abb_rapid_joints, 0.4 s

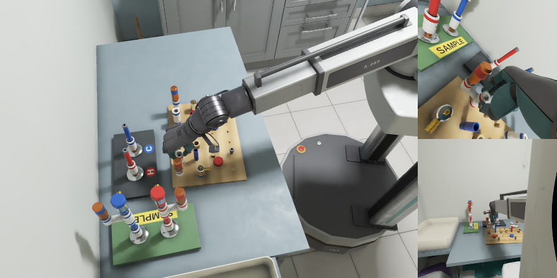R joints -27 81 155 -15 -46 13, 715 316 900, 4 -12 -99, 94 33 0, 18, tips 16 29 122, 24 62 123, 6 62 123, -8 30 72, -17 30 62. Torso joints 702. Base. Camera 535 835 1803, 9 -54 -84, -99 -13 -2
MoveAbsJ [-27.4,80.9,155.3,-14.9,-45.8,12.6], vmax, fine, tool0;
g_MoveTo 17.5;
Set_thumb [15.5,29.4,121.7];
Set_index [23.7,62.3,122.7];
Set_middle [5.7,61.6,122.7];
Set_ring [-8.3,29.8,71.6];
Set_little [-16.8,30.1,62.4];
Set_torso [701.8];
Set_base [0.0,0.0,0.0];

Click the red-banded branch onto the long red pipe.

MoveAbsJ [-27.0,87.9,168.5,-12.2,-52.2,9.2], vmax, fine, tool0;
g_MoveTo 2.5;
Set_thumb [17.9,58.0,109.9];
Set_index [21.6,47.7,118.7];
Set_middle [5.3,47.1,116.7];
Set_ring [-8.2,28.1,65.3];
Set_little [-16.4,30.7,58.0];
